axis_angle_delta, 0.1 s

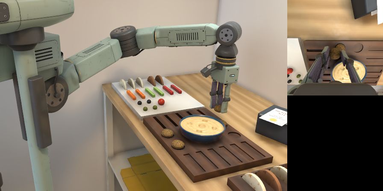R 668 -361 88, 0 0 -100, -52 -85 0, 34. Base. Camera -270 -729 517, 74 55 -38, 60 -80 2

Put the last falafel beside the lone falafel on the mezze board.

position: -2.8 -4.5 -0.9; rotation: -0.99 0.09 -0.10 0.2; gripper: 3.2
base: 0.0 0.0 0.0
